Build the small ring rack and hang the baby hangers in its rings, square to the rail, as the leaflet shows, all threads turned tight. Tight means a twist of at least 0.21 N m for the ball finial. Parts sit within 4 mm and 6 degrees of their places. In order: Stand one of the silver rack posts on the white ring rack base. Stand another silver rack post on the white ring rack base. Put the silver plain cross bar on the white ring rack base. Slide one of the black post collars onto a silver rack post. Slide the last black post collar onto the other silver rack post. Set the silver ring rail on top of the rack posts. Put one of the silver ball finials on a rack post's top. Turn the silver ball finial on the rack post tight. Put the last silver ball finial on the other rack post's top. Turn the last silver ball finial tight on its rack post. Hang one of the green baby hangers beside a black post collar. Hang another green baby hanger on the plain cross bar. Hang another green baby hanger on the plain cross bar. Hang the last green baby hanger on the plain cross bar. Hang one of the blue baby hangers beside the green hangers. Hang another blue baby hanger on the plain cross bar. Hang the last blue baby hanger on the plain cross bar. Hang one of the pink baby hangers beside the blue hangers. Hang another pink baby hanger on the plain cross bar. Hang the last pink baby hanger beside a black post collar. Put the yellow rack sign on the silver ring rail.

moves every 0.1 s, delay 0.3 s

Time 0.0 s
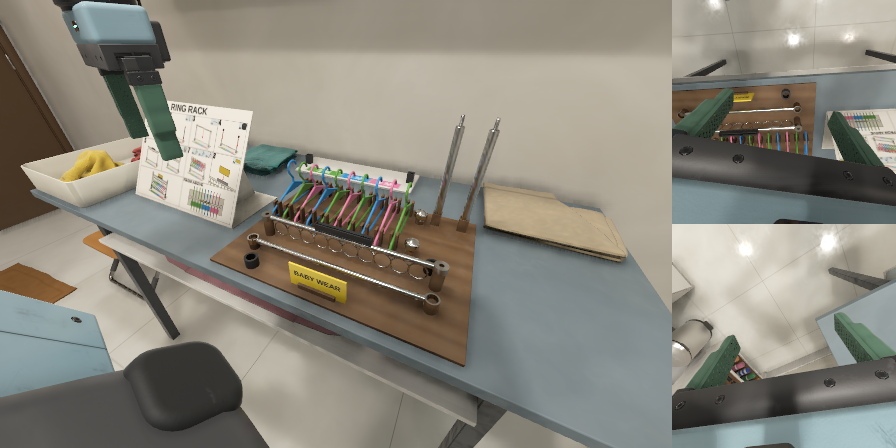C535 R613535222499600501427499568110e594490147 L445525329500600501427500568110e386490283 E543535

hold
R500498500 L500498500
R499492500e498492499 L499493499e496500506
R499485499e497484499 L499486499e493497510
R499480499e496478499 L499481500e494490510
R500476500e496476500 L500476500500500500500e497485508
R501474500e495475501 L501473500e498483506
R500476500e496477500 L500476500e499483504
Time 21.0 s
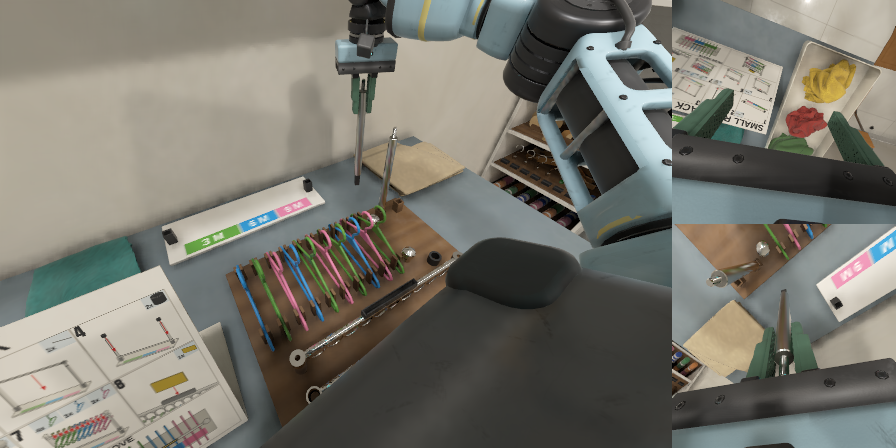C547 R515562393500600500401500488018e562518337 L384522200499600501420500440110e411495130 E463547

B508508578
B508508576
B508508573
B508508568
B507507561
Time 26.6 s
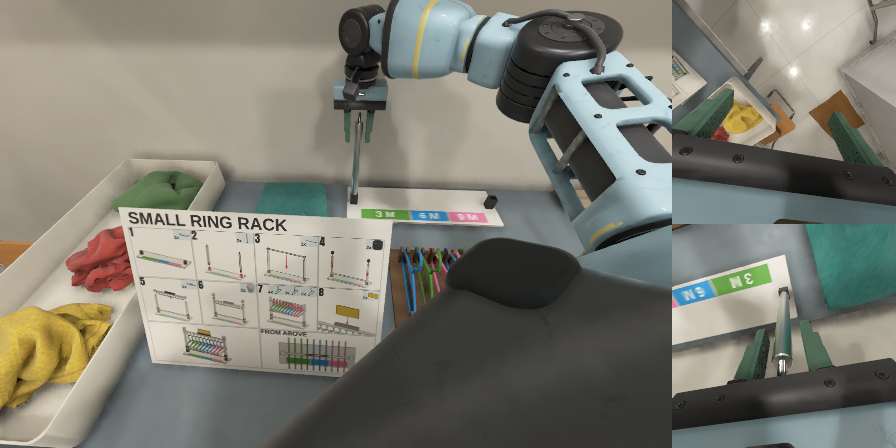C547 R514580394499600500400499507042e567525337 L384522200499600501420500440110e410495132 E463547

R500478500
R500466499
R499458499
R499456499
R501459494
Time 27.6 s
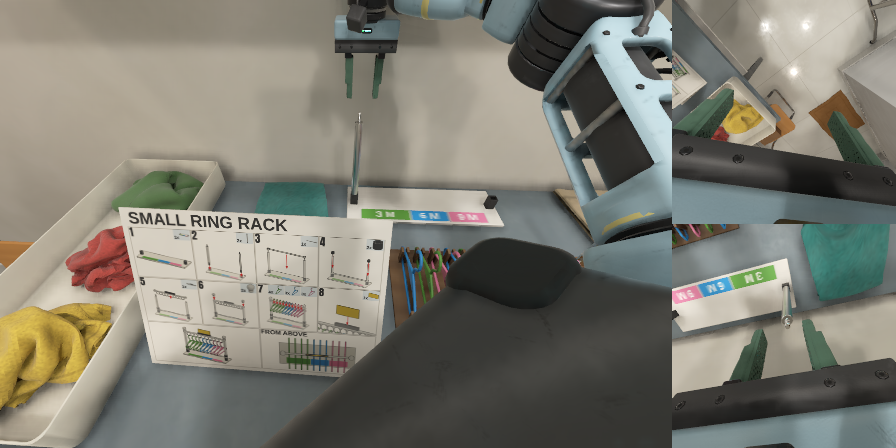C547 R516550387500600501400500504042e569513334 L384522200499600501420500440110e410495132 E463547

R519517448499495500500e545513490
R518522450499496500500e540517490
R515521457499496500500e532520492
R511517470e520519496
R506511483498498500500
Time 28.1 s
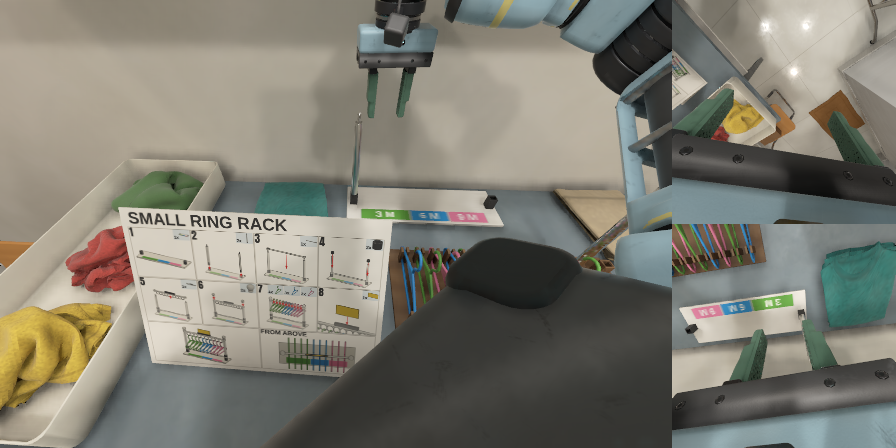C547 R526554361500600501400500496042e593517328 L384522200499600501420500440110e410495133 E463547

R502505492
hold
hold
hold
hold
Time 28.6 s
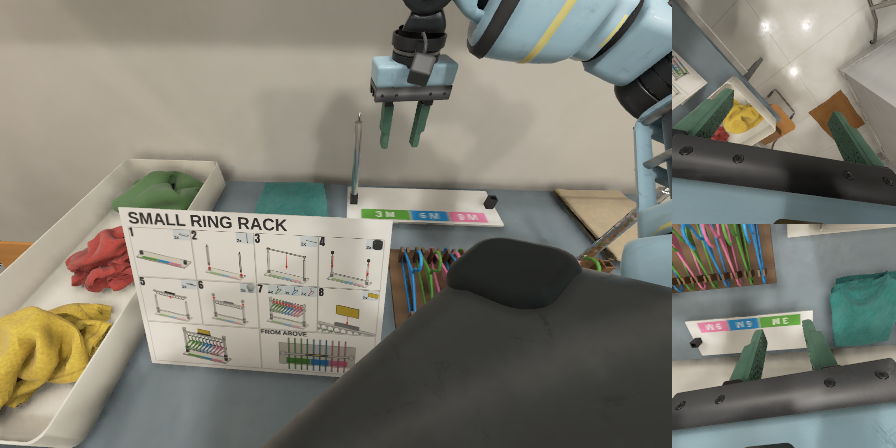C547 R529559352500600500400500492042e599522327 L384522200499600501420500440110e410495133 E463547

B498497499
B496493497
B493488496
B490484495
B488481493
B486477491
B483474490
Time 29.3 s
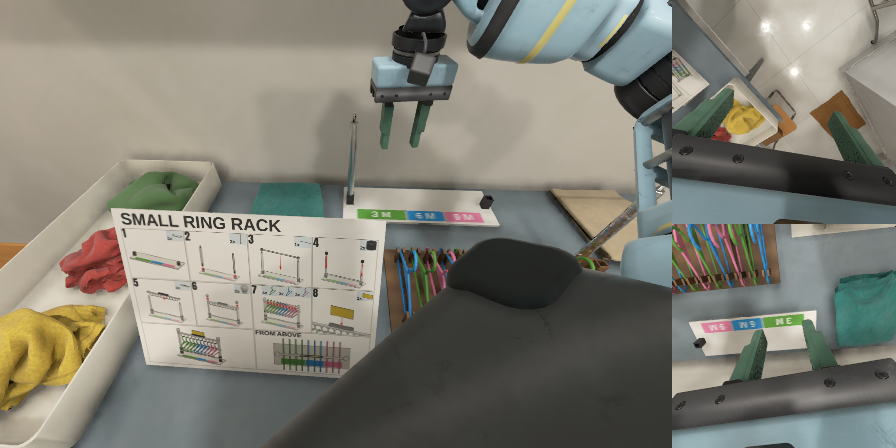C547 R529559352500600500400500492042e601522327 L384522200500600501420500440110e411495133 E463547

B481471490
R502500500 B480468489
B479466488
B478464487
B477463487
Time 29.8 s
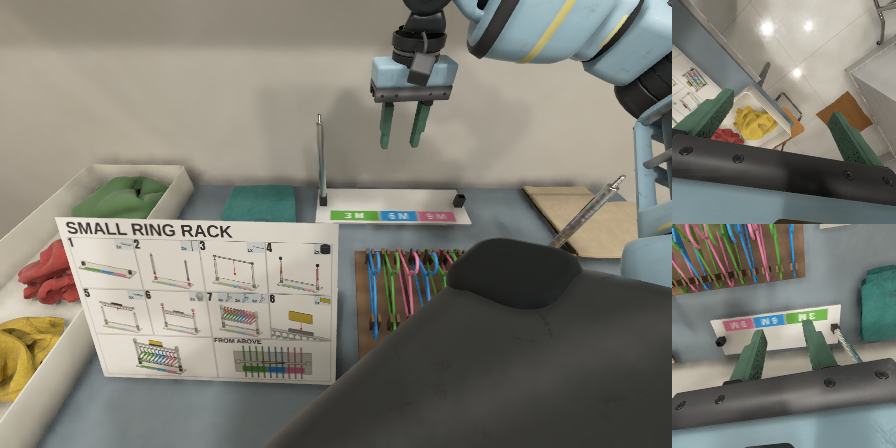C547 R529559352500600500400500492042e600522327 L384522200499600501420500440110e410495133 E463547

B476463487
B476462487
B476462486
B477463487
B478465487
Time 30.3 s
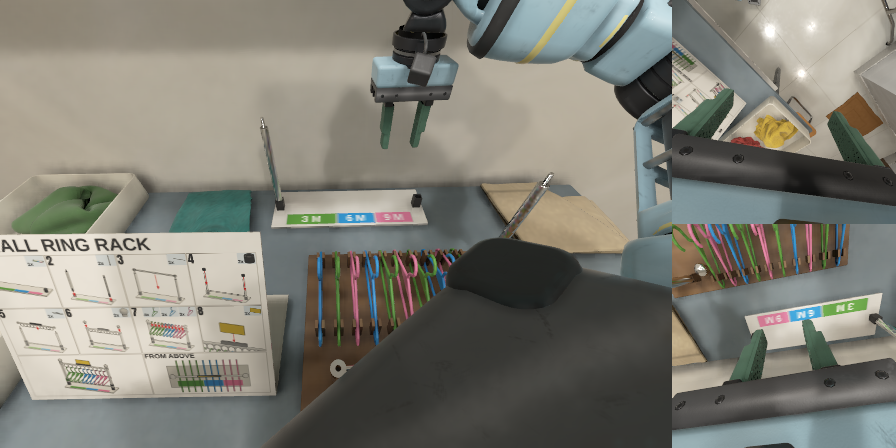C547 R529559352500600500400500492042e603522327 L384522200499600501420500440110e412495133 E463547

B479467488
B480468489
B482471490
B484474491
B486478492
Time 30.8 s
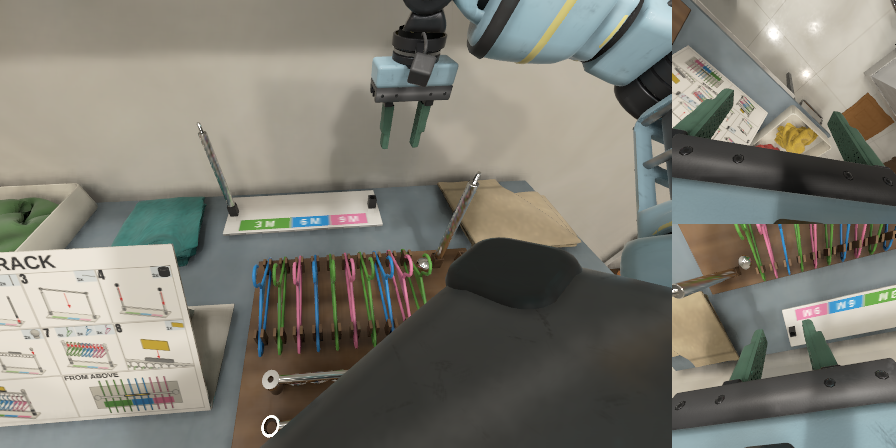C547 R529559352500600500400500492042e602522327 L384521200499600501420500440110e411495133 E463547

B488481493
B490485494
B493489496
B496493498
hold
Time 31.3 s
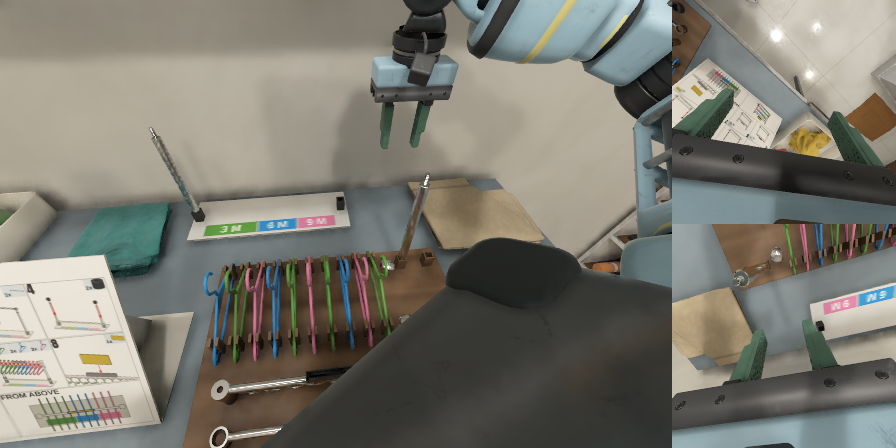C547 R529559352500600500400500492042e600523327 L384521200499600501420500440110e410495133 E463547

hold
hold
hold
hold
R502500494
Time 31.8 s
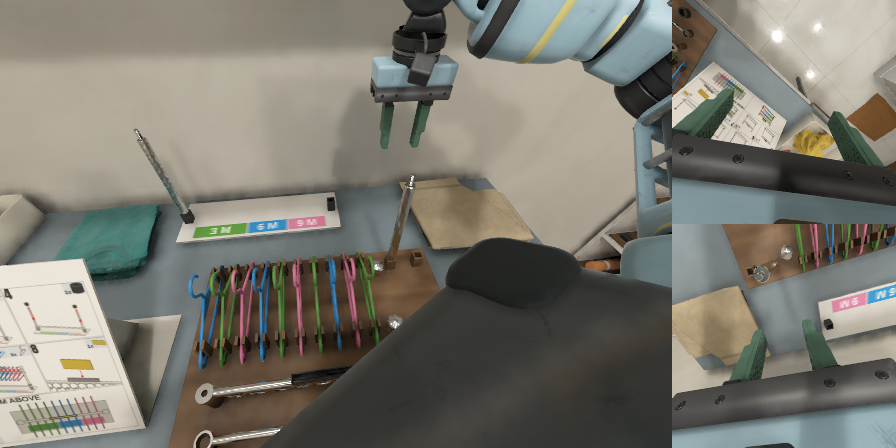C547 R529559352500600500400500492042e600522327 L384522200499600501420500440110e410495133 E463547

R504501486500499500500
R508501475500498500500
R511501469500497500500
R510501473500497501500
R506501481
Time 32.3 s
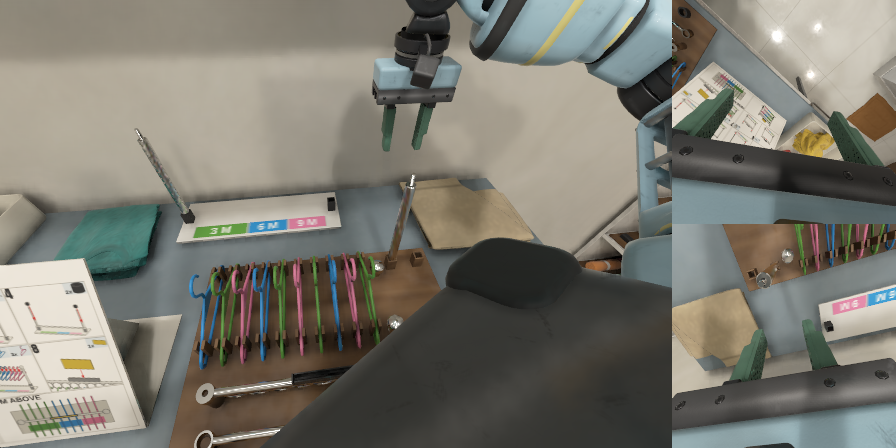C547 R530559348500600500400500491042e603524325 L384522200499600501420500440110e410495132 E463547

R502500491
hold
R500500500
hold
R501501500
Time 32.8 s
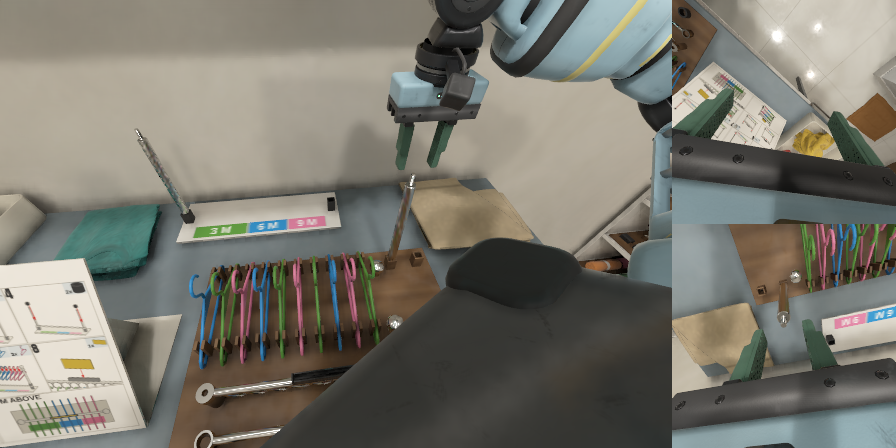C547 R534560338499600500401499488042e607526323 L384522200499600501420500440110e410495133 E463547

R500507500
R500514500
R500523500
R500530499499500499500
R501533499
R500532500500500500500
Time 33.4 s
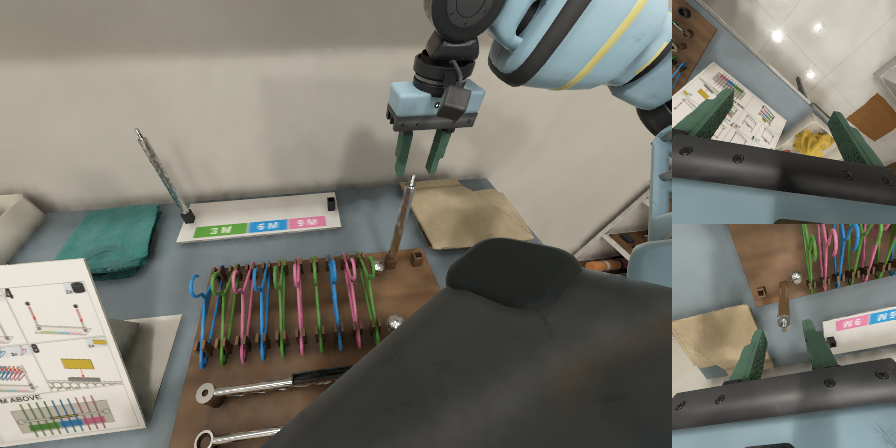C547 R534565338499600500401499488042e608528323 L384522200499600501420500440110e410495133 E463547

R500526500
R500518500
R500509500
R500503500
hold
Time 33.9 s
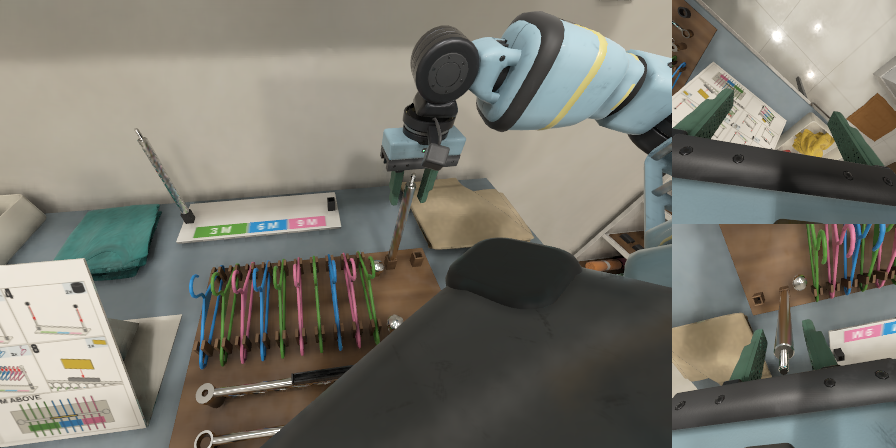C547 R534580337500600499401500488042e609533323 L384521200499600501420500440110e410495133 E463547

hold
R500500500500500500460
R500500500500500500460
R500500500500500500460
hold
hold
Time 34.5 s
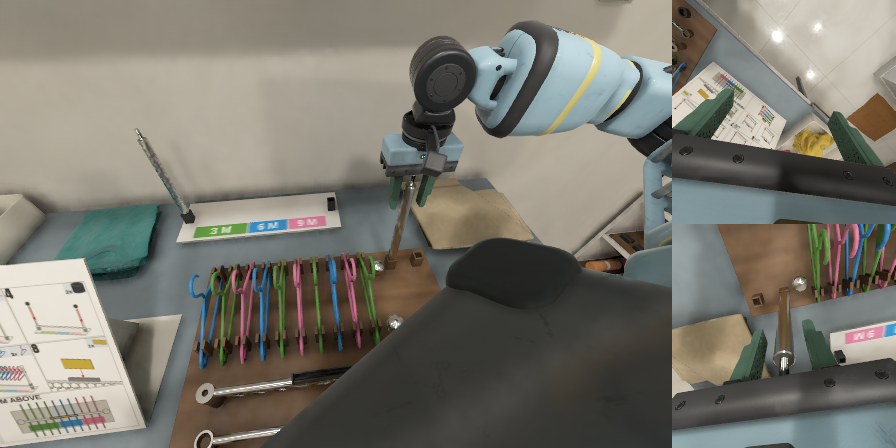C547 R534581337500600499401500488033e609533323 L384522200499600501420500440110e410495133 E463547

hold
R500498500
R500492500
R500484500
R500472500
R499462502
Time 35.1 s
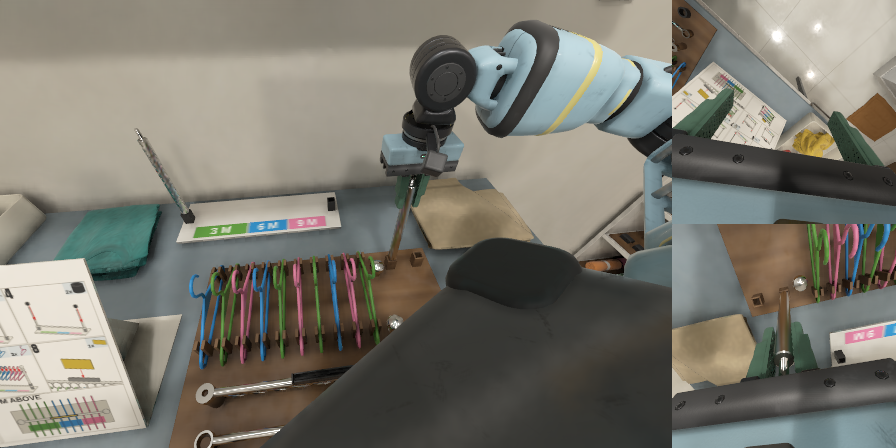C547 R534580337500600499401500488018e609533323 L384522200499600501420500440110e410495132 E463547

R493461510
R484465521
R474475535e468478514
R467484546
R464495550
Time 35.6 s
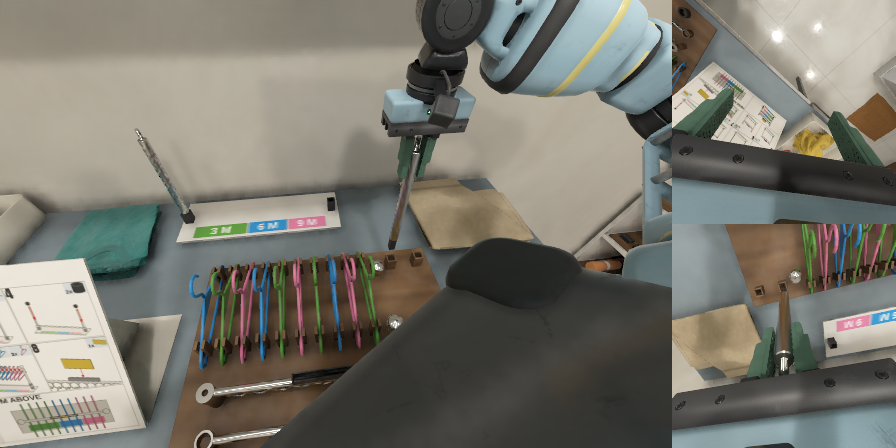C547 R531562342500600499401500488018e603527326 L384521200499600501420500440110e410495133 E463547

R463505551
R463514551e452497514
R464519550e449499512
R467519547e450504509
R471518541e451505506
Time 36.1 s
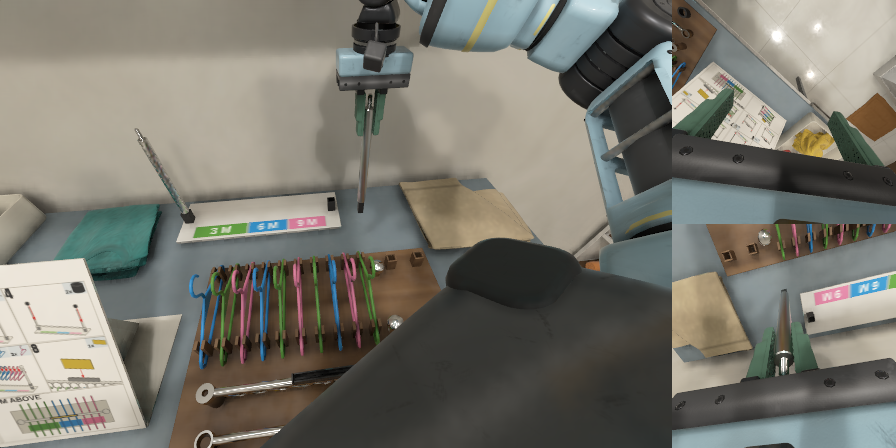C547 R510562370500600498401499488018e579520334 L384521200499600501420500440110e410495133 E463547

R479514530e462506503
R487509519
R495504509
R499501503
hold
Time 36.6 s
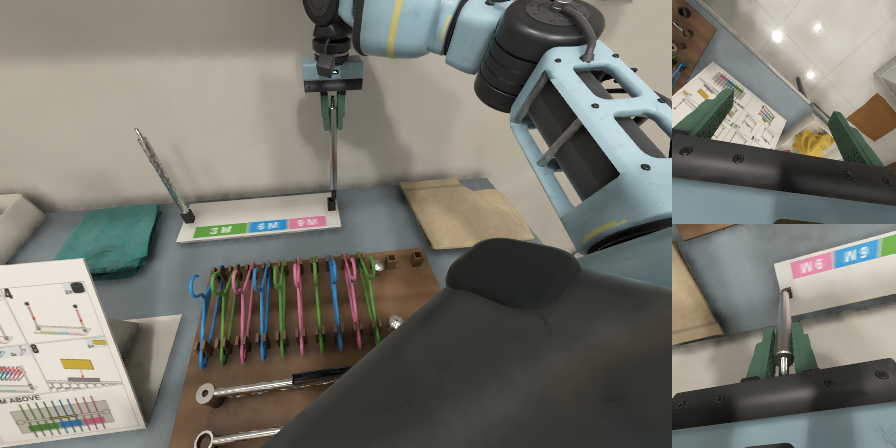C547 R498568386499600498401499488018e557523337 L384521200499600501420500440110e410495132 E463547

hold
R499500500
R498501500
R498502500
R498504500
R499505500
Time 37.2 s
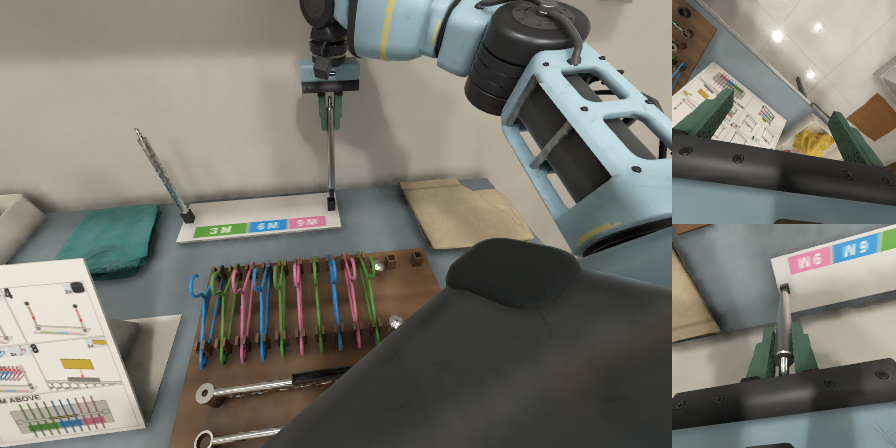C547 R498569387499600499401499488018e555523337 L384521200499600501420500440110e410495133 E463547

R500505500
R500505500
R500505500
R500505500
R500505500
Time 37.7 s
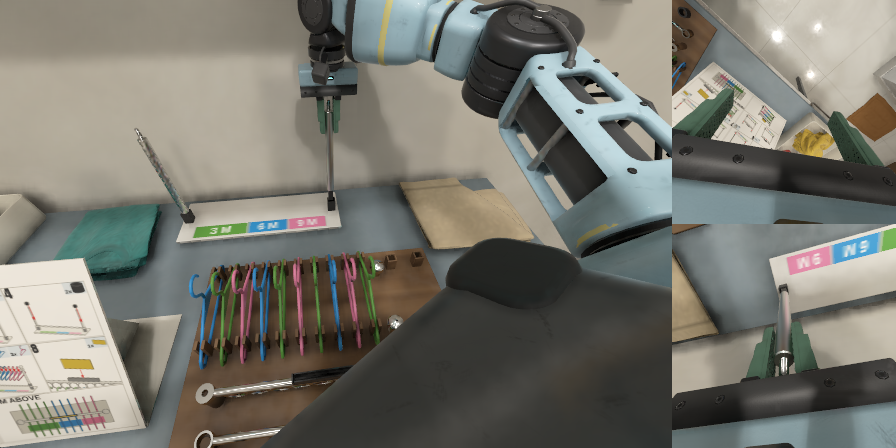C547 R497571387499600499401499488018e555524337 L384521200499600501420500440110e410495133 E463547

R500506500
R500506500
R500506500
R500505500
R500505500
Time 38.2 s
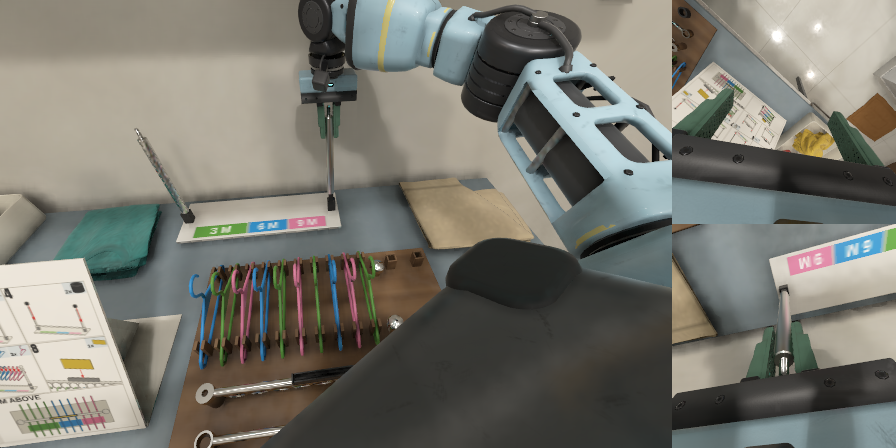C547 R497575387500600499401499488018e556526338 L384521200499600501420500440110e410495133 E463547

R500505500
R500505500
R500505500
R500506500
R500506500
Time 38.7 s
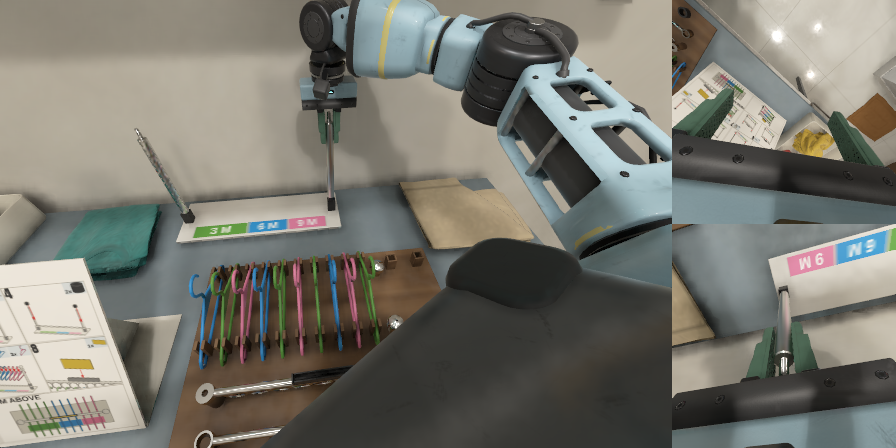C547 R497578387500600499401499488018e556527338 L384521200499600501420500440110e410495133 E463547

R500505500
hold
hold
R499502500500499500524
hold
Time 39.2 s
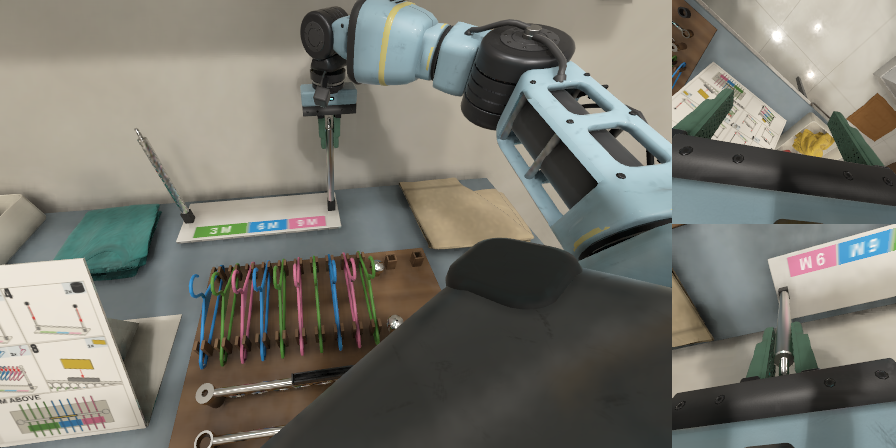C547 R497580387499600499401499488018e557528338 L384521200499600501420500440110e410495133 E463547

R500501500500500500500
hold
R500495500
R500487500
R500476500e498487497
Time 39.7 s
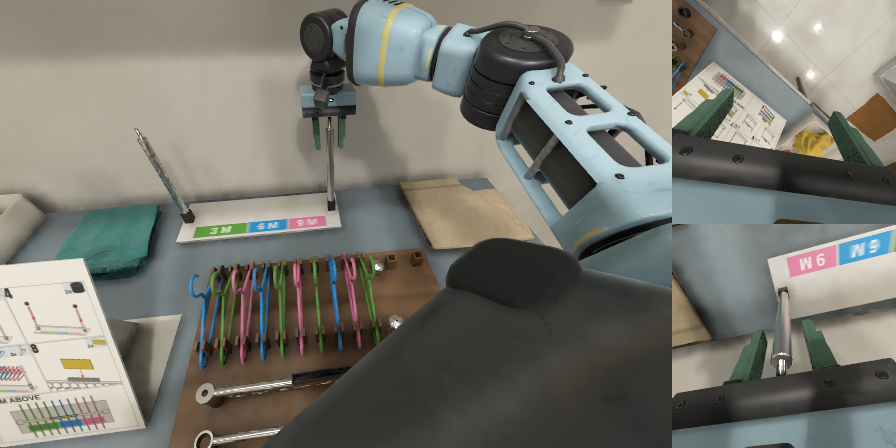C547 R497581387499600499401499488042e557529338 L384521200499600501420500440110e410495133 E463547

R500464500e494481496
R500456500
R500454500
R499457495500499499485
R498463485500495499500
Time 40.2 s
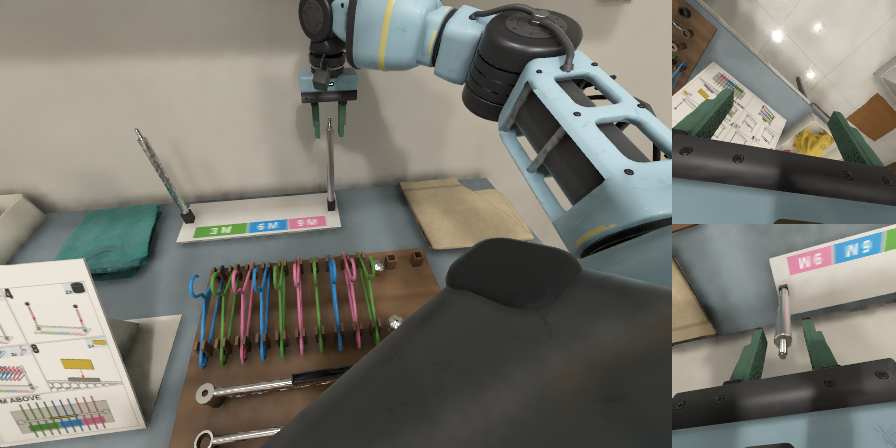C547 R497569387499600499401499488042e554522337 L384521200499600501420500440110e410495133 E463547

R496474471500490500500
R494486456500485500500e523490498
R492497445500481500500e526493498
R490507439500479500500e523498499
R490516437499478500500e518504501
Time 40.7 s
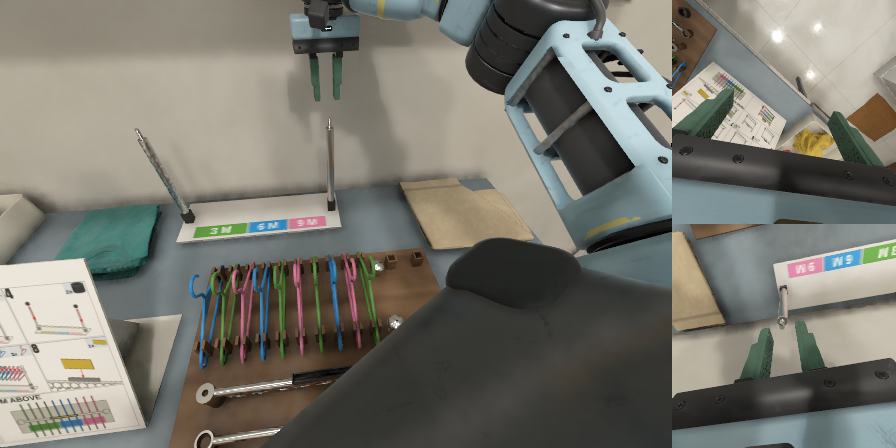C547 R496550378500600499403500477027e558514335 L384522200499600501420500440110e410495133 E463547

R491522438499478500500e511506502
R491527439499479500500e506507502
R491531440499480500500e500509503
R491534442499480500500e494508503
R492536444498480500500
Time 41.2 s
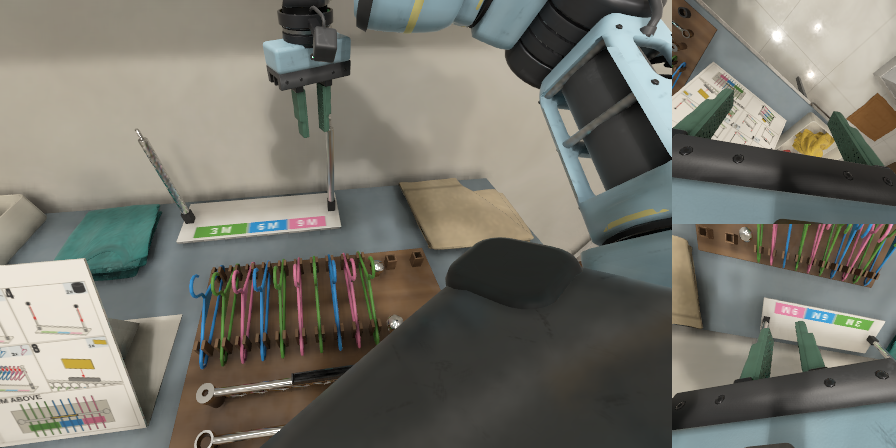C547 R491556346500600501419501442027e566515335 L384522200499600501420500440110e410495133 E463547

R492539444498480500500
R491539445499481500500
R491539445499481500500
R492538445499481500500e466509500
R492536445499481501500
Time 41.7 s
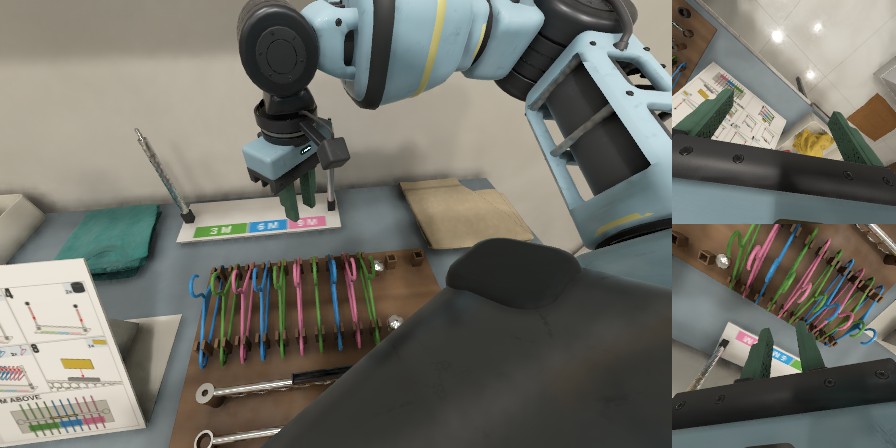C547 R486574316500600500445500416027e559520337 L384521200499600501420500440110e410495133 E463547

R492535444499480501500
R492534444499480500500
R491534443500480500500
R492533446500482500500e446515481
R493530451499483500500
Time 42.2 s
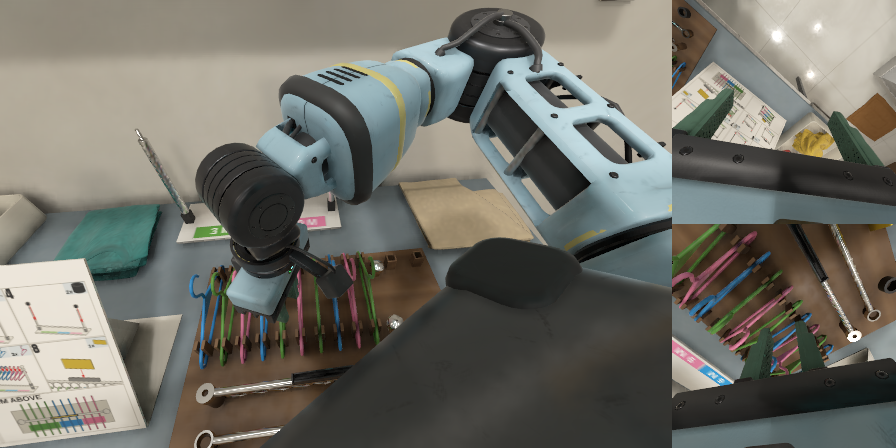C547 R482595286500600500479500402027e536527335 L384522200499600501420500440110e410495133 E463547

R494524461499487501500
R496517474499491501500
R498509486500495500500
R499504495500498500500
R500501499
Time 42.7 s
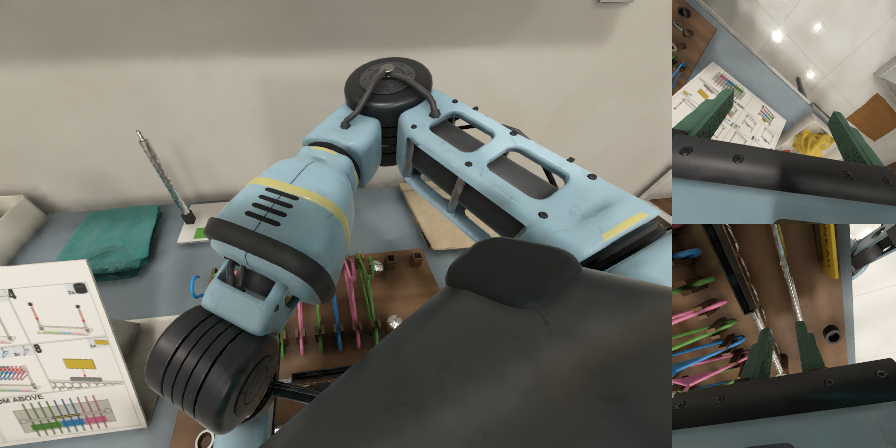C547 R478611260500600500509500400027e513537326 L384523200499600501420500440110e410495133 E463547

hold
hold
R500505500
R500512500
R500520501
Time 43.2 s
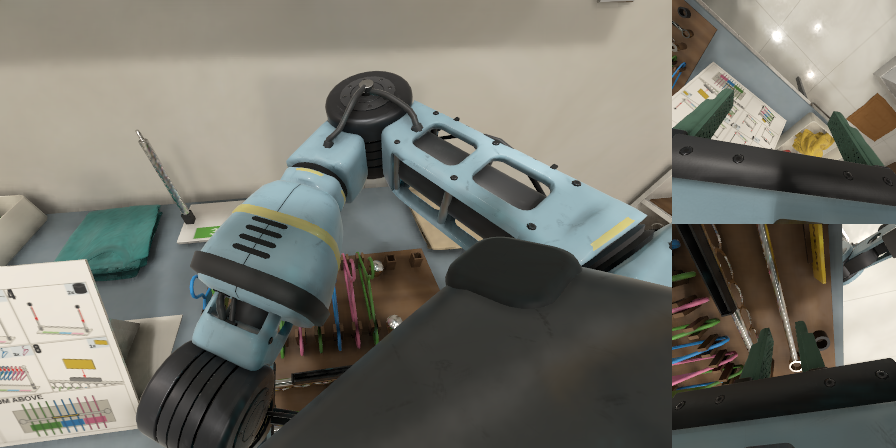C547 R478613258500600500512500401027e512537325 L384522200499600501420500440110e410495133 E463547

R500526501
R500529500e496517498
R500528500e496516497
R500522500e498512499
R500515500
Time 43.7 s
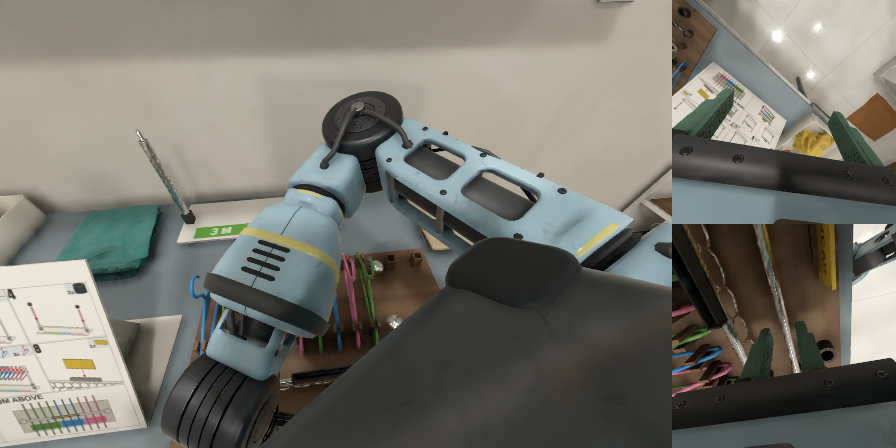C547 R478623258500600500511500401027e511544324 L384522200499600501420500440110e410495132 E463547

R501508500
R500502500
hold
hold
R500500500500500500473
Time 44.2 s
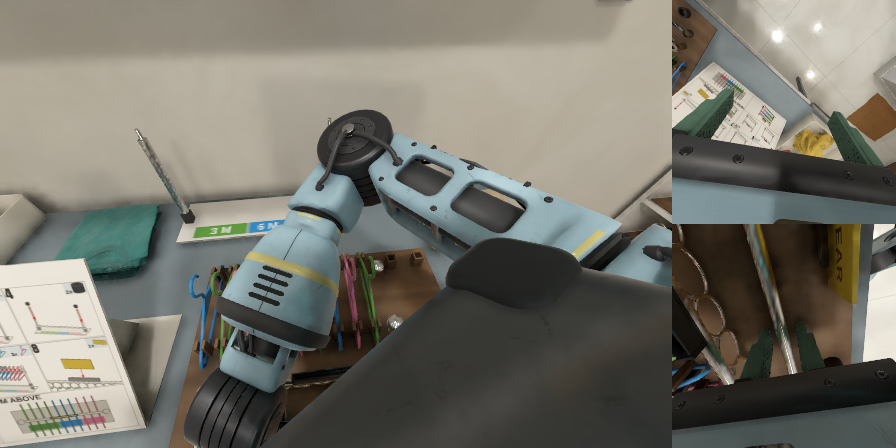C547 R478630258500600500511500401027e510548323 L384522200499600501420500440110e410495133 E463547

hold
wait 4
R500495500
R500488500
R500475503
R501461509
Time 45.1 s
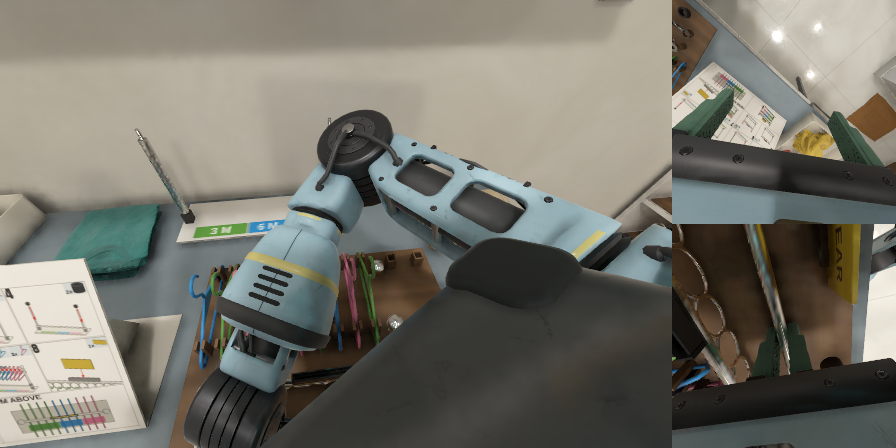C547 R478630258500600500511500401011e510548323 L384522200499600501420500440110e410495133 E463547

R502454521
R504455537500499499500
R505460550
R505466557500499500500e553476520
R505471560500499500500
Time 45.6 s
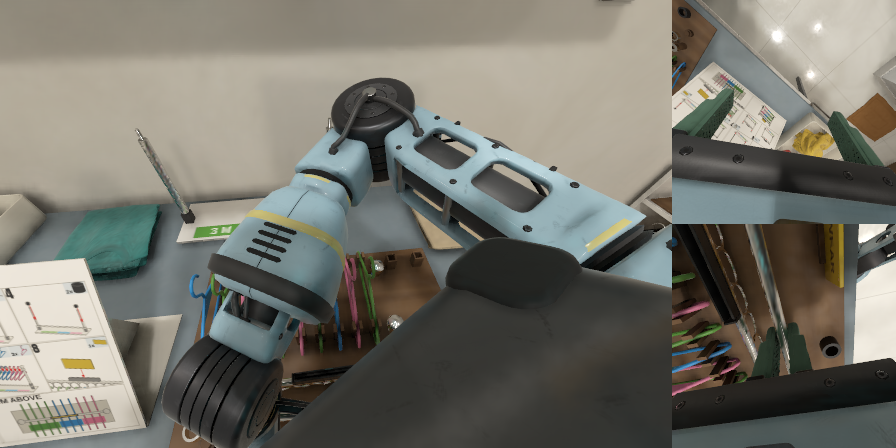C547 R479612265500600500512500401011e520535330 L384522200499600501420500440110e410495133 E463547

R506473560501499500500
R506474561501499499500
R506475562
R506476562500499500500
R506478563e528495500
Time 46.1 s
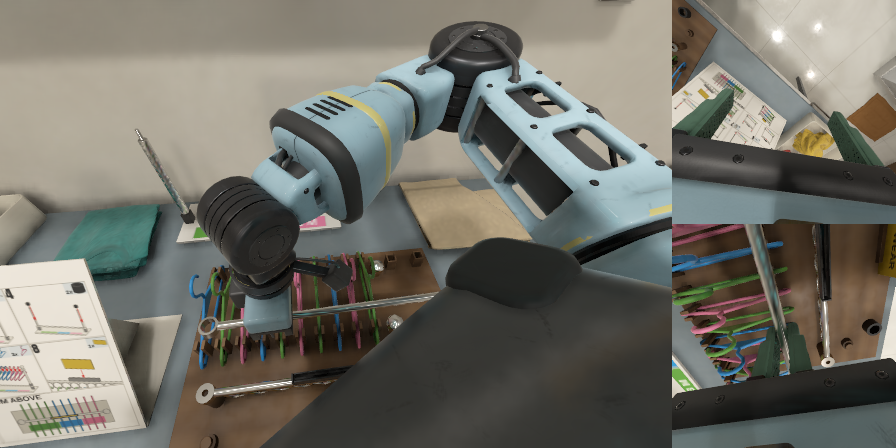C547 R482595296499600500515500401011e548526337 L384522200499600501420500440110e410495132 E463547

R506481563501499499500e520494499
R506483564501498499500
R506485563
R506488559
R504490548501499500500
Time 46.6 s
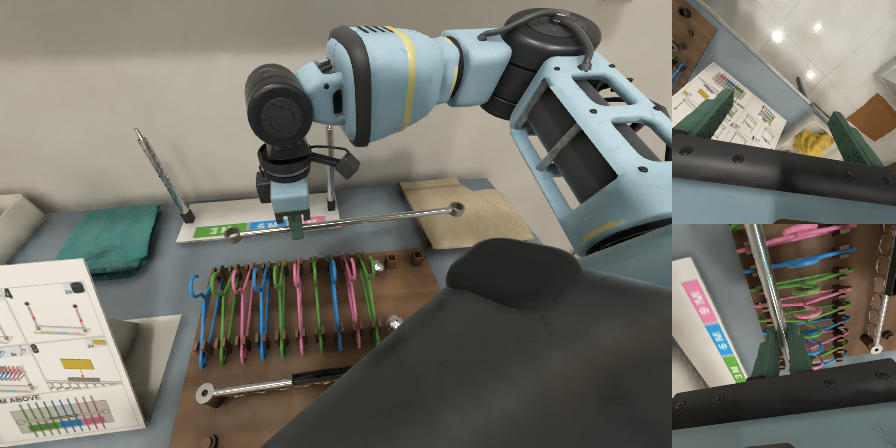C547 R485583330499600499517499401011e563525338 L384521200499600501420500440110e410495132 E463547

R502493533
R501496517
R500499506
hold
R500500500
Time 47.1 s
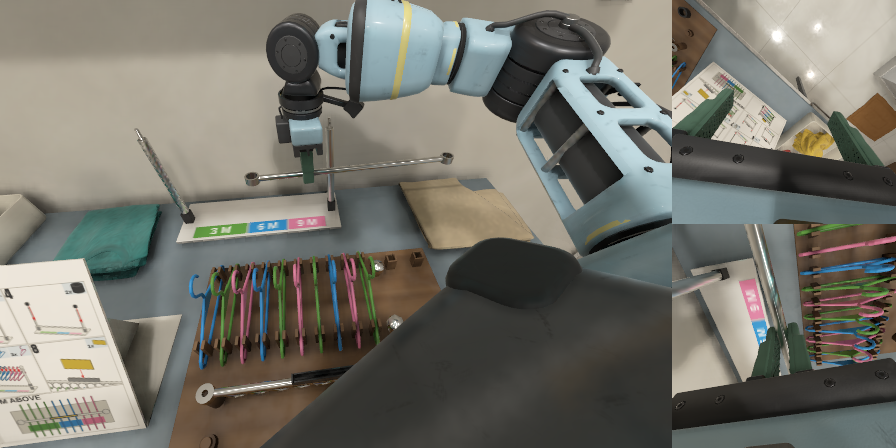C547 R487577355498600499519499402011e563526338 L384522200499600501420500440110e410495132 E463547

R500500500500500499500
hold
hold
hold
hold
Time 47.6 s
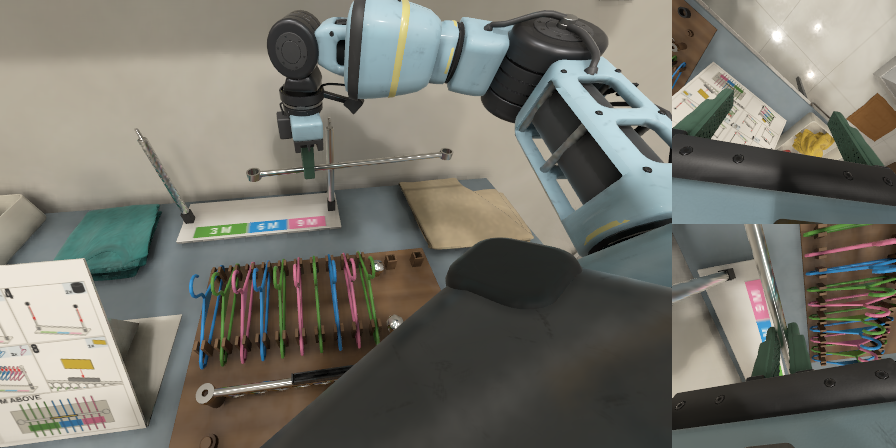C547 R487577356499600499519500402011e563526338 L384522200499600501420500440110e410495133 E463547

B501502500
B503506499
B505511498
B508515497
B510519497
B511522496
B513525496
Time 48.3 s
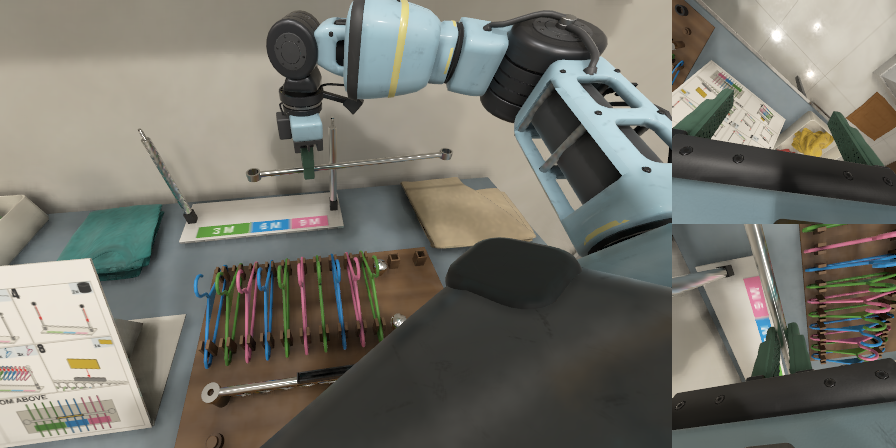C547 R487577356499600499519500402011e563526338 L384521200499600501420500440110e410495133 E463547

B515528495
R499499500 B516531494
B517534494
B518535494
B519537494
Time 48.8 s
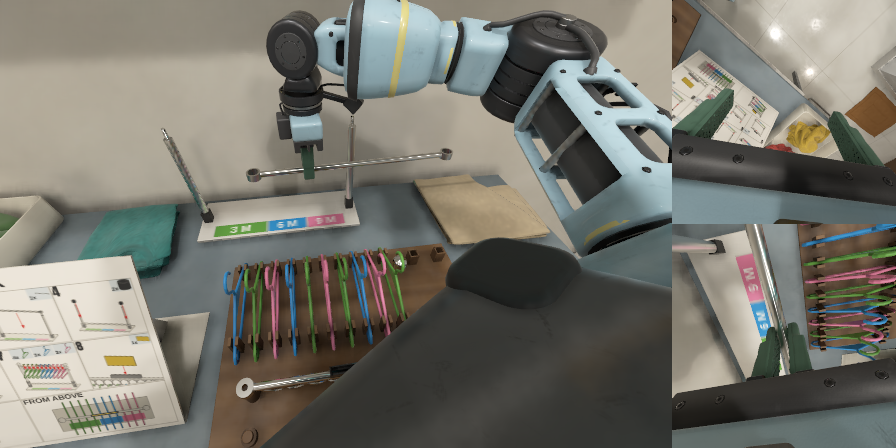C547 R487577356499600499519500402011e563526338 L384521200499600501420500440110e410495132 E463547

B519537493
B519538493
B519538493
B519538493
B519536494
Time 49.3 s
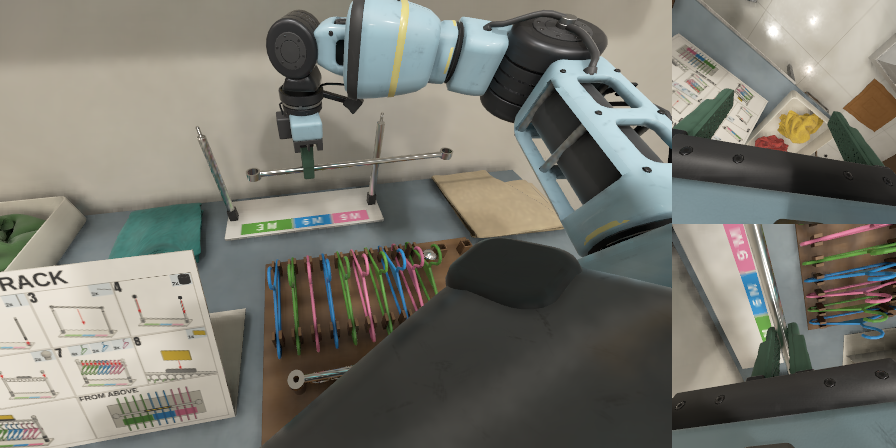C547 R487577356499600499519500402011e563526338 L384522200499600501420500440110e410495132 E463547

B518535494
B517533494
B516531494
B515528495
B513525496
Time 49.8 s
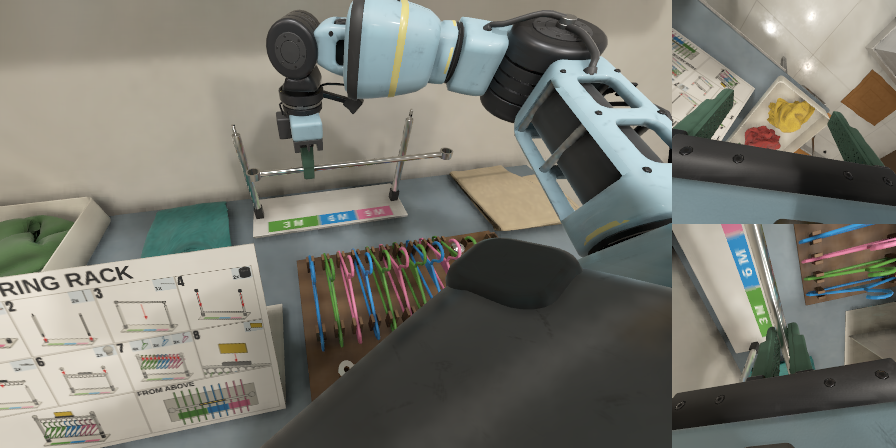C547 R487577356499600499519500402011e563526338 L384522200499600501420500440110e410495132 E463547

B511521496
B509518497
B507514498
B505510498
B503506499
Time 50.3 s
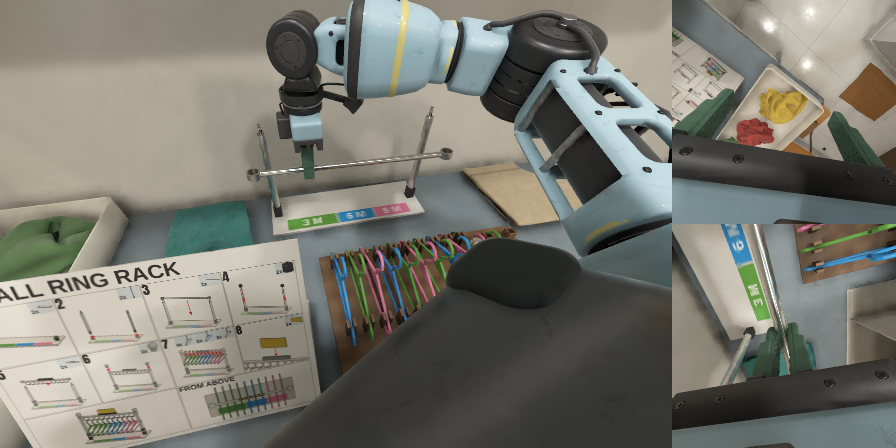C547 R487577356499600499519500402011e563526338 L384522200499600501420500440110e410495133 E463547

hold
hold
hold
hold
hold
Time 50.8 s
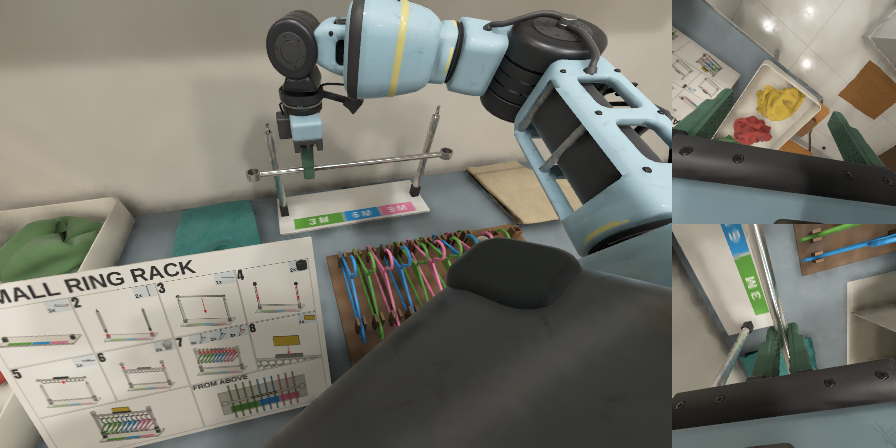C547 R487577356499600499519500402011e563526338 L384521200499600501420500440110e410495133 E463547

R500496504
R501491510
R503482520
R503476529
R503472538500499500500
